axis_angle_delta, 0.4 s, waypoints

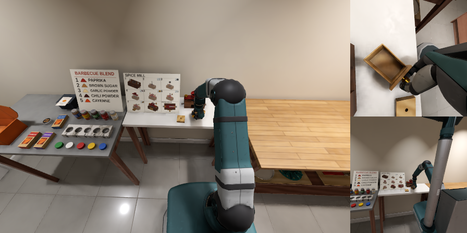R 633 33 46, 40 41 -82, -61 -54 -57, 6, tips 15 32 124, 15 61 126, 7 44 64. Base. Head 0 49. Camera 18 173 747, 66 0 -75, 0 -100 0

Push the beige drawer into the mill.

position: -0.1 -0.1 0.2; rotation: 0.05 0.08 1.00 18.0; gripper: 0.0; thumb: 0.2 1.6 -0.6; index: 0.3 -1.7 -0.6; middle: 0.0 0.0 0.0
base: 0.0 0.0 0.0
head: 0.0 -0.1
